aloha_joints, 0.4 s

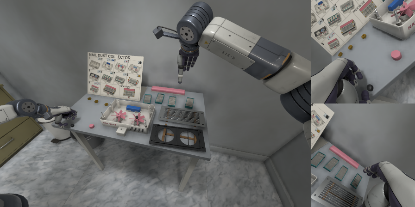R joints 101 11 -75 79 -117 94 -117, 625 21 301, 0 0 -100, 100 0 0, 96, tips 15 -12 123, 21 106 124, 4 106 125, -13 107 122, -28 104 102. L joints 54 97 -75 93 107 -33 -21, 451 580 28, 0 0 -100, -99 13 0, 16, tips 17 -25 106, 17 -69 108, 6 -44 74, -10 -40 66, -21 -39 60. Torso joints 600. Base. Head 13 40. Camera 132 19 540, 74 17 -65, 23 -97 0
[0.938, 1.698, -1.313, 1.619, 1.867, -0.573, -0.365, 0.17, 0.017, -0.025, 0.106, 0.017, -0.069, 0.108, 0.006, -0.044, 0.074, -0.010, -0.040, 0.066, -0.021, -0.039, 0.060, 1.764, 0.195, -1.306, 1.375, -2.040, 1.638, -2.037, 1.00, 0.015, -0.012, 0.123, 0.021, 0.106, 0.124, 0.004, 0.106, 0.125, -0.013, 0.107, 0.122, -0.028, 0.104, 0.102, 0.600, 0.000, 0.000, 0.000, 0.230, 0.705]

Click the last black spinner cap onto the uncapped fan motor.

[0.907, 1.667, -1.355, 1.590, 1.893, -0.503, -0.403, 0.17, 0.017, -0.026, 0.107, 0.017, -0.069, 0.108, 0.006, -0.044, 0.074, -0.010, -0.040, 0.066, -0.021, -0.039, 0.059, 1.764, 0.196, -1.306, 1.376, -2.040, 1.638, -2.037, 1.00, 0.015, -0.012, 0.123, 0.021, 0.106, 0.124, 0.004, 0.106, 0.125, -0.013, 0.107, 0.122, -0.028, 0.104, 0.102, 0.600, 0.000, 0.000, 0.000, 0.230, 0.705]
